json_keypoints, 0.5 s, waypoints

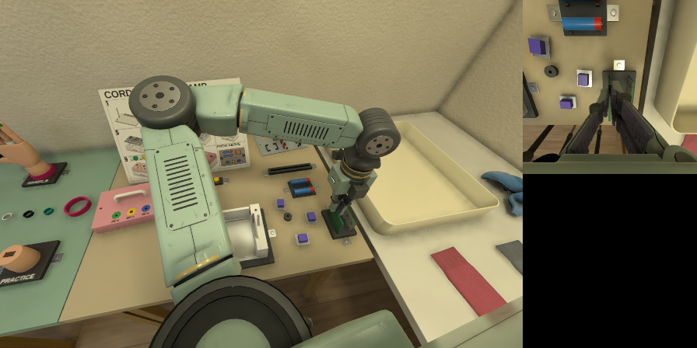R 452 -313 76, 1 0 -100, -14 -99 0, 3. Base. Camera 231 -25 546, 63 -21 -75, -31 -95 0
{"arm": {"points": [450.8, -312.6, 195.7, 453.2, -301.2, 75.7, 450.0, -323.9, 75.7]}, "base": [0.0, 0.0, 0.000]}

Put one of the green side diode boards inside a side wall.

{"arm": {"points": [461.5, -251.9, 296.1, 462.8, -241.8, 176.1, 460.0, -261.7, 176.1]}, "base": [-0.2, 0.2, 0.000]}
